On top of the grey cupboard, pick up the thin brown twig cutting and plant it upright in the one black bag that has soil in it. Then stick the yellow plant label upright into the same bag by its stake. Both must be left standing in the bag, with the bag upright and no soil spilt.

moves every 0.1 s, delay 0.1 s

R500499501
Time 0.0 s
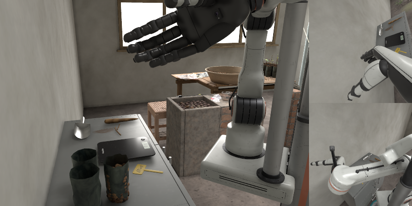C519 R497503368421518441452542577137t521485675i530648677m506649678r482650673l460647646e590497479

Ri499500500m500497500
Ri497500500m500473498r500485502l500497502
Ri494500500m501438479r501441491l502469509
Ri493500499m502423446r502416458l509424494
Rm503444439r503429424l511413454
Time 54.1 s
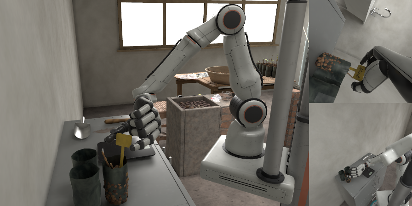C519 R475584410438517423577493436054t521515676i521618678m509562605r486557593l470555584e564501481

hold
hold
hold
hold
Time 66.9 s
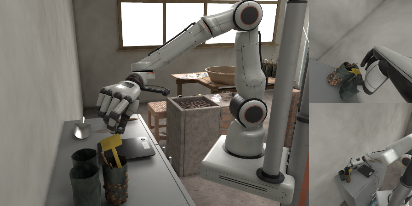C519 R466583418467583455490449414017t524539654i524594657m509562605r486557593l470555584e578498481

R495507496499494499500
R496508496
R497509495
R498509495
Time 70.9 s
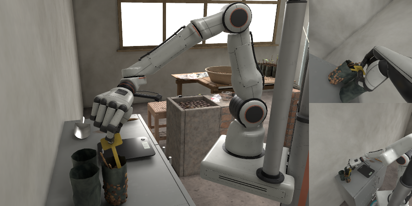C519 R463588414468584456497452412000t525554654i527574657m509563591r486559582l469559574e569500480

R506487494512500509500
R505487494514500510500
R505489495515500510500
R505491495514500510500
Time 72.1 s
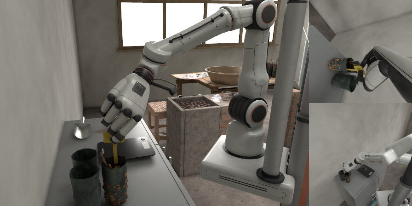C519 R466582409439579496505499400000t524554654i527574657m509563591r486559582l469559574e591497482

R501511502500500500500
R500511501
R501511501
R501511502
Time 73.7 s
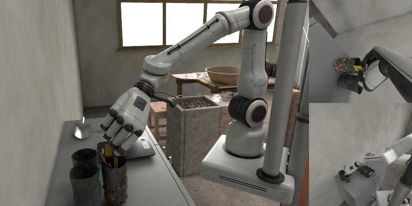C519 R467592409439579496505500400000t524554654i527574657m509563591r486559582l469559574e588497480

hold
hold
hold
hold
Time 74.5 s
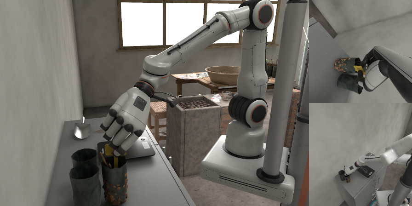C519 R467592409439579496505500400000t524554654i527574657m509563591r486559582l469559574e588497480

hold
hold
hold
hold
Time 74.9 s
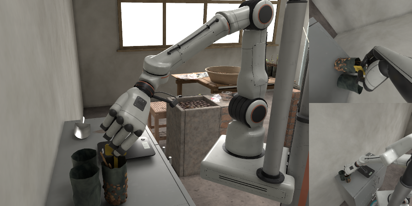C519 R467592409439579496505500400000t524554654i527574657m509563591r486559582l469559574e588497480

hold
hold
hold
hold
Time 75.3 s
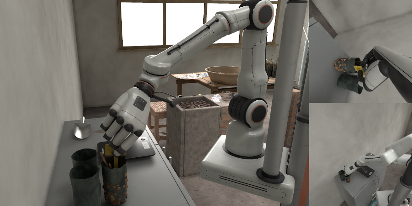C519 R467592409439579496505500400000t524554654i527574657m509563591r486559582l469559574e588497480

hold
hold
hold
hold
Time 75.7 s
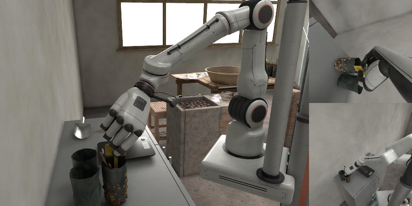C519 R467592409439579496505500400000t524554654i527574657m509563591r486559582l469559574e588497480

hold
hold
hold
hold
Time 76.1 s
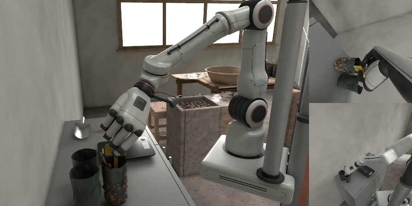C519 R467592409439579496505500400000t524554654i527574657m509563591r486559582l469559574e588497480

hold
hold
hold
hold
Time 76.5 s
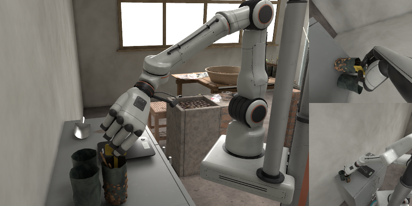C519 R467592409439579496505500400000t524554654i527574657m509563591r486559582l469559574e588497480

hold
hold
hold
hold
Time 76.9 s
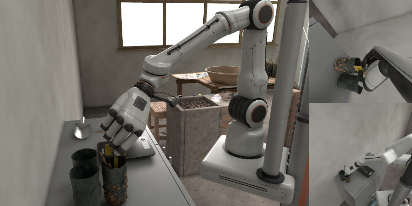C519 R467592409439579496505500400000t524554654i527574657m509563591r486559582l469559574e588497480

Rt501503499r499501499
hold
hold
hold
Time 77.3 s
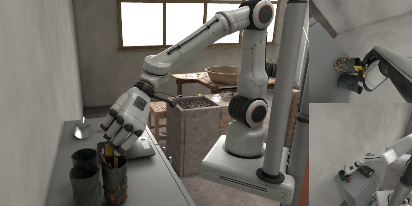C519 R467592409439579496505500400000t525554654i527574657m509563591r485560582l469559574e588497480

hold
Rt500501499i500498499
Rt500499500i500501500
hold
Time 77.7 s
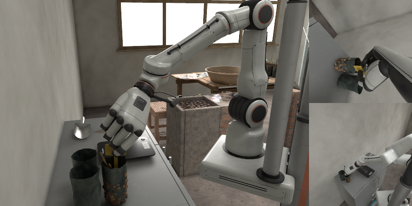C519 R467592409439579496505500400000t525554654i527574657m509563591r485560581l469559574e588497480

Rt500498500i500502500
Rt500498500i500502500
Rt500496500i500503500
Rt500491500i499511499m500499506r500499502l501498503
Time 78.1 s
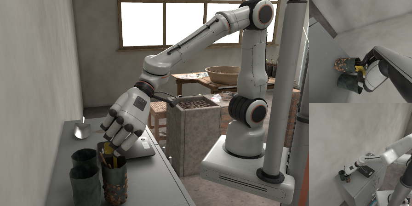C519 R467592409439579496505500400000t525552654i527576657m509563591r485560581l469559574e588497480

Rt500487501i498516500m500500509r500500505l500498505
Rt499488502i497514500m500500509r500499505l500499505
Rt499495500i498508500m500500508l500500505
Rr500500503l501500502
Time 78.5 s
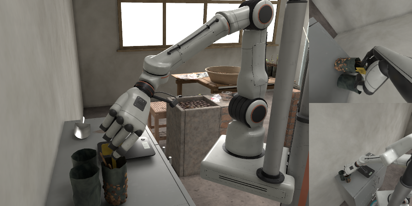C519 R467592409439579496505500400016t524540655i525591657m509562600r485559586l469557579e587497480

Rt500501499r500500503l501500502
Rm500500502r500500503l501500502
Rr500500503
Rr500500503l500499502
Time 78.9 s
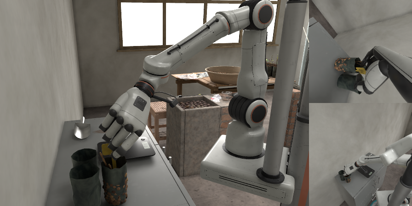C519 R467592409439579496505500400018t524539654i524594656m509562605r486559590l469557582e587497480

Rr500499502
Rr500499502l501499501
Rl501499501
R503496501r500499501
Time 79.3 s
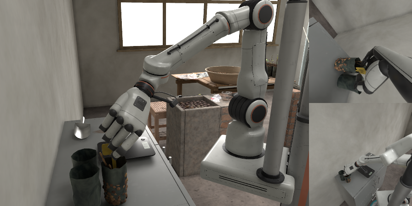C519 R467592409439579496505500400018t524539654i524594656m509562606r486558592l469556584e587497480

R506491501
R511484501
R515478501
R517473501
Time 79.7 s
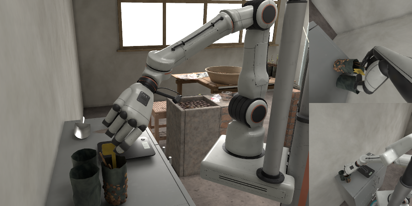C519 R470587409439579496505499400018t524539654i524594656m509562606r486557593l470555585e591497482

R517470502
R517468502
R517468501
R516469501
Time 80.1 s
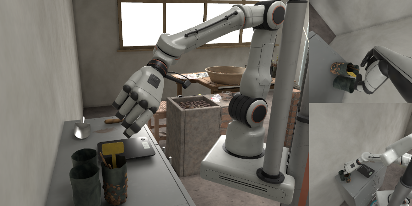C519 R476576410439579496505499400018t524539654i524594656m509562606r486557593l470555585e601498486

R513470502
R511473502
R509478501
R506486501
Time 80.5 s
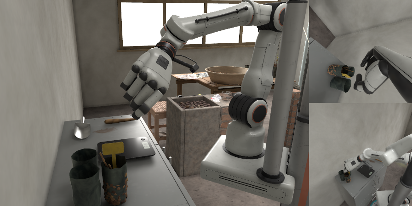C519 R483562410439579496505500400018t524539654i524594656m509562606r486557593l470555585e608499490

R502494501
hold
hold
hold
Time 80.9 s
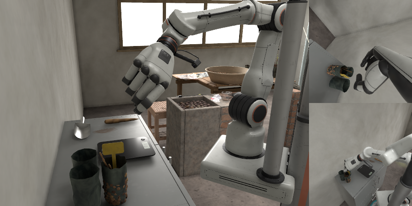C519 R484560410439579497505500400018t524539654i524594656m509562606r486557593l470555585e610499491

hold
hold
hold
hold
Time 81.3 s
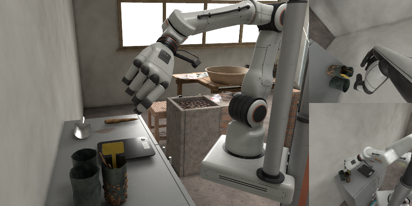C519 R484560410439579497505500400018t524539654i524594656m509562606r486557593l470555585e610499491

hold
hold
hold
hold
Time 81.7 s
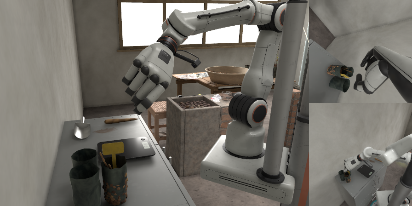C519 R484560410439579497505500400018t524539654i524594656m509562606r486557593l470555585e610499491

hold
R501499501
hold
hold
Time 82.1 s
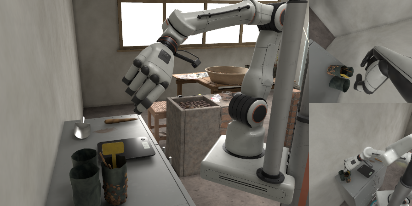C519 R484560410439579497505500400018t524539654i524594656m509562606r486557593l470555585e610499491

hold
hold
hold
hold
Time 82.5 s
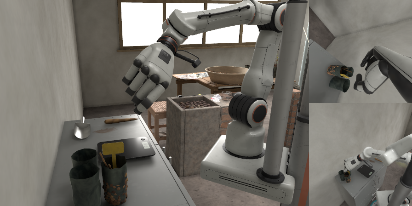C519 R484560410439579497505500400018t524539654i524594656m509562606r486557593l470555585e610499491

hold
hold
hold
hold
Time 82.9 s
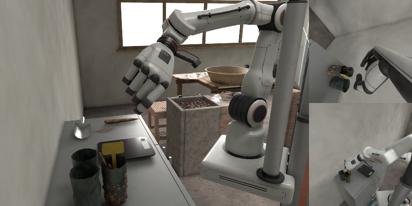C519 R484560410439579497505500400018t524539654i524594656m509562606r486557593l470555585e610499491

hold
hold
hold
hold
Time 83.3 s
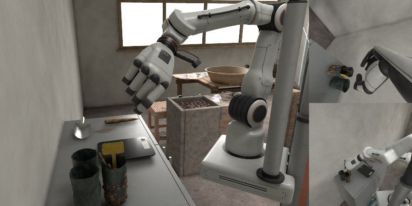C519 R484560410439579497505500400018t524539654i524594656m509562606r486557593l470555585e610499491

hold
hold
hold
hold
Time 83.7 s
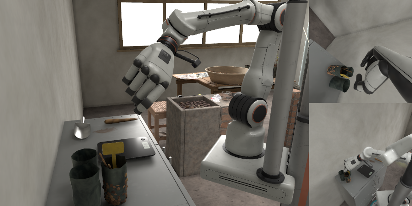C519 R484560410439579497505500400018t524539654i524594656m509562606r486557593l470555585e610499491

hold
hold
hold
hold
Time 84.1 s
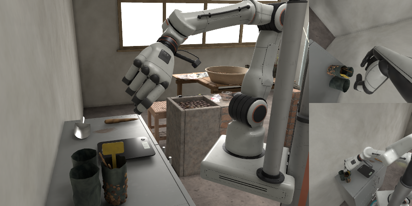C519 R484560410439579497505500400018t524539654i524594656m509562606r486557593l470555585e610499491

hold
hold
hold
hold
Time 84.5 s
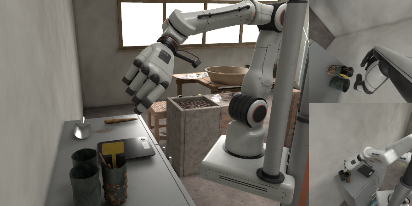C519 R484560410439579497505500400018t524539654i524594656m509562606r486557593l470555585e610499491

hold
hold
hold
hold
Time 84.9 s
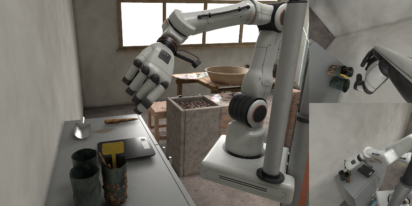C519 R484560410439579497505500400018t524539654i524594656m509562606r486557593l470555585e610499491

hold
hold
hold
hold
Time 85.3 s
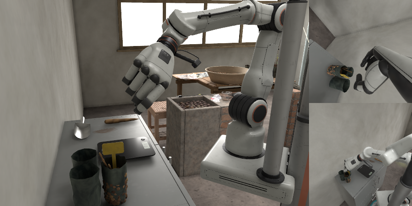C519 R484560410439579497505500400018t524539654i524594656m509562606r486557593l470555585e610499491

hold
hold
hold
hold
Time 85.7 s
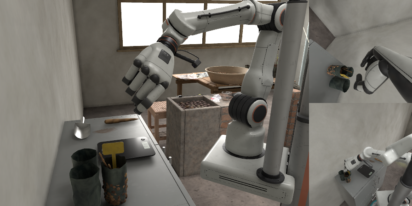C519 R484560410439579497505500400018t524539654i524594656m509562606r486557593l470555585e610499491

hold
hold
hold
hold
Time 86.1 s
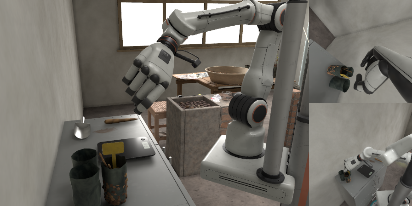C519 R484560410439579497505500400018t524539654i524594656m509562606r486557593l470555585e610499491

hold
hold
hold
hold
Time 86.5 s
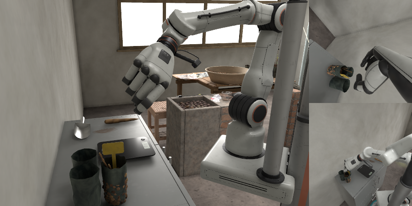C519 R484560410439579497505500400018t524539654i524594656m509562606r486557593l470555585e610499491

hold
hold
hold
hold
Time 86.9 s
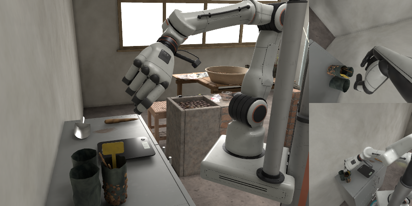C519 R484560410439579497505500400018t524539654i524594656m509562606r486557593l470555585e610499491

hold
hold
hold
hold
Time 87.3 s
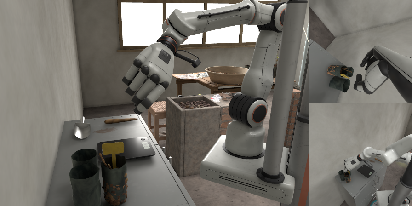C519 R484560410439579497505500400018t524539654i524594656m509562606r486557593l470555585e610499491

hold
hold
hold
hold
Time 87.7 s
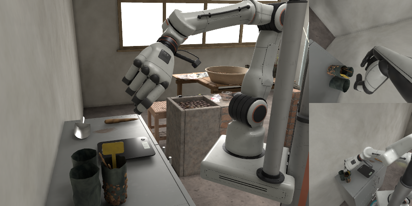C519 R484560410439579497505500400018t524539654i524594656m509562606r486557593l470555585e610499491

hold
hold
hold
hold
